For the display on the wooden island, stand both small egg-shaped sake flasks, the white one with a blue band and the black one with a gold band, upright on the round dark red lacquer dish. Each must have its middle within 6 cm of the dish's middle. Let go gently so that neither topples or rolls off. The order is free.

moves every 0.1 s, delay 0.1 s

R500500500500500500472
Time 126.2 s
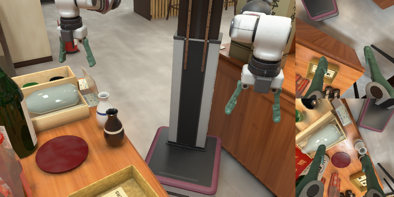C534 R438607463500600500596500472100e462564518 L565606388500600500596500472100e577560448

R503502499498499500500
R508507497494497501500
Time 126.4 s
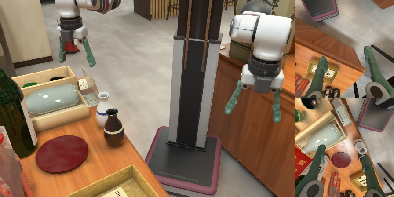C534 R438607463500600500596500473100e462564518 L565606388500600500596500472100e577560448

R514512496490494501500
R518515495487492502500
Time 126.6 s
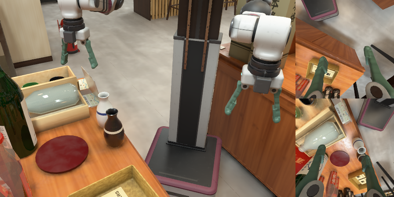C534 R440609462500600494597499476099e464565520 L565606388500600500596500472100e577560448

R520516495486492502500
R520515494486492502500
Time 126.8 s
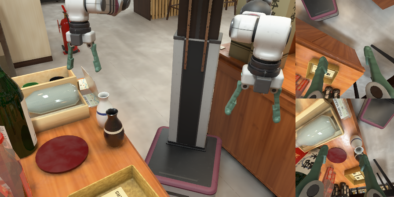C534 R444612461499599484598498482084e470567523 L565606388500600500596500472100e577560448

R520516494486492502500
R520516494486492502500
